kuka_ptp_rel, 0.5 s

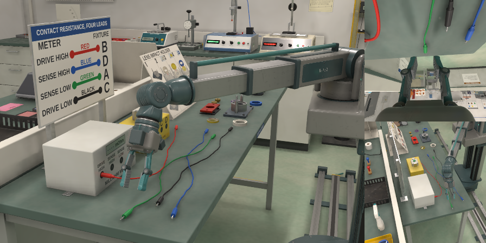R joints -56 90 183 184 17 -63 -35, 518 803 72, 3 51 -86, -100 6 0, 36. Torso joints 603. Base. Camera 81 1657 530, 33 -90 -30, -94 -34 0

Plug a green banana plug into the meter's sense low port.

PTP_REL {A1 -0.73, A2 -1.90, A3 7.0, A4 7.0, A5 -0.50, A6 2.25, A7 1.08}
